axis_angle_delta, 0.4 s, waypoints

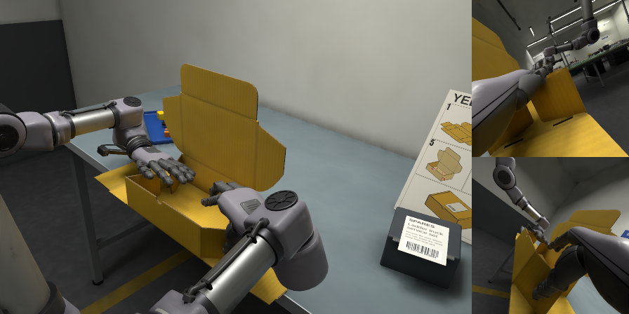R 430 -133 869, 19 62 -76, 23 73 65, 87, tips 16 -3 125, 25 96 127, 5 101 126, -16 101 122, -39 98 105. L 443 81 814, -24 -59 -77, -4 80 -60, 27, tips 53 -105 74, 30 -141 100, 5 -153 102, -20 -144 98, -44 -122 85. Base. Camera 21 -539 1317, 66 59 -47, 68 -73 4

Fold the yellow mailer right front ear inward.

right position: 1.9 5.8 0.0; rotation: -0.03 -0.01 1.00 9.5; gripper: 9.6; thumb: -0.1 -0.7 -0.2; index: 0.0 0.5 -0.1; middle: 0.0 0.0 0.0; ring: 0.0 0.0 0.0; little: 0.0 0.1 0.1
left position: -1.0 -0.1 -1.2; rotation: -0.08 1.00 0.00 4.2; gripper: 2.6; thumb: -0.4 -0.1 0.0; index: 0.0 -0.2 -0.3; middle: 0.0 0.0 0.0; ring: 0.0 0.0 0.0; little: 0.1 0.2 0.2
base: 0.0 0.0 0.0
